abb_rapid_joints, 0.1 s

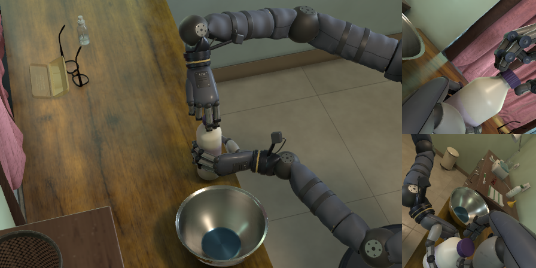R joints 102 39 -86 50 126 -92 -68, 624 -270 214, 0 1 -100, 8 100 1, 37, tips 15 21 125, 24 73 125, 6 73 125, -10 41 66, -22 39 59. L joints 53 -15 -71 62 -40 -43 173, 631 -288 113, 45 -89 0, -89 -45 0, 40, tips 15 -19 124, 21 -75 125, 4 -73 125, -13 -76 121, -28 -91 109. Torso joints 521. Camera 942 828 1419, -18 -65 -74, -96 27 -1
T_ROB_R: MoveAbsJ [102.3,38.9,-86.4,50.2,125.8,-92.4,-68.2], vmax, fine, tool0;
T_ROB_R: g_MoveTo 37.2;
T_ROB_R: Set_thumb [14.7,20.6,124.6];
T_ROB_R: Set_index [23.7,72.7,125.4];
T_ROB_R: Set_middle [6.4,72.9,125.2];
T_ROB_R: Set_ring [-9.7,40.6,66.0];
T_ROB_R: Set_little [-21.5,39.2,59.0];
T_ROB_L: MoveAbsJ [52.7,-14.8,-71.1,62.1,-40.3,-42.9,173.2], vmax, fine, tool0;
T_ROB_L: g_MoveTo 39.6;
T_ROB_L: Set_thumb [15.2,-19.3,123.8];
T_ROB_L: Set_index [21.0,-75.1,125.0];
T_ROB_L: Set_middle [4.3,-72.8,124.8];
T_ROB_L: Set_ring [-12.6,-76.4,121.2];
T_ROB_L: Set_little [-27.6,-90.8,108.7];
Set_torso [520.9];

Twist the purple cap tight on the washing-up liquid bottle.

T_ROB_R: MoveAbsJ [102.3,38.9,-86.4,50.2,125.7,-92.4,-68.1], vmax, fine, tool0;
T_ROB_R: g_MoveTo 24.8;
T_ROB_R: Set_thumb [14.7,29.1,124.6];
T_ROB_R: Set_index [23.7,64.7,125.4];
T_ROB_R: Set_middle [6.4,65.4,125.2];
T_ROB_R: Set_ring [-9.7,40.7,65.5];
T_ROB_R: Set_little [-21.5,39.1,58.3];
T_ROB_L: MoveAbsJ [52.7,-14.9,-71.1,62.1,-40.2,-42.9,173.2], vmax, fine, tool0;
T_ROB_L: g_MoveTo 24.9;
T_ROB_L: Set_thumb [17.7,-53.3,113.8];
T_ROB_L: Set_index [20.9,-56.2,121.7];
T_ROB_L: Set_middle [4.5,-61.9,121.0];
T_ROB_L: Set_ring [-12.3,-71.9,120.4];
T_ROB_L: Set_little [-28.0,-91.1,108.5];
